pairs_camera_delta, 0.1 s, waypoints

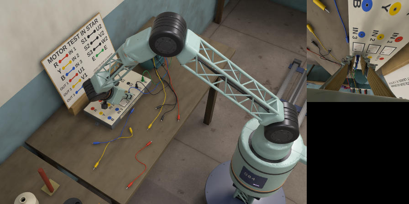R -141 -40 1822, 34 4 94, -84 -44 33, 24. Base. Camera 2281, -1 -62 -78

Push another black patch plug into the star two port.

position x=-7 y=-2 z=-23 rotation rx=+0.6 ry=+0.2 rz=-0.2 | base forward=+0 left=+0 turn_left=+0.0
